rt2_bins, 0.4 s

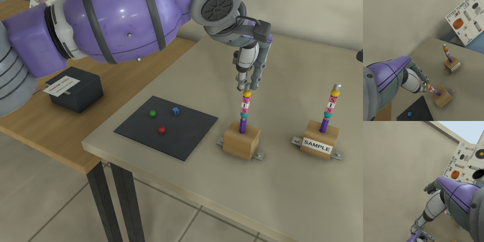R 487 -339 334, 78 61 12, 62 -78 -10, 96, tips 15 -12 123, 21 106 124, 4 106 125, -13 107 122. L 639 -163 168, 2 -1 -100, -93 38 -3, 0, tips 6 -37 125, 24 -51 126, 6 -45 75, -10 -41 66. Camera 130 -214 500, 72 26 -64, 32 -95 -3

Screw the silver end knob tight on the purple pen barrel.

0 128 128 128 128 128 128 0 128 128 128 128 128 128 128 128 128 128 128 128 128 128 128 128 128 128 238 131 134 127 124 122 128 128 128 128 128 128 128
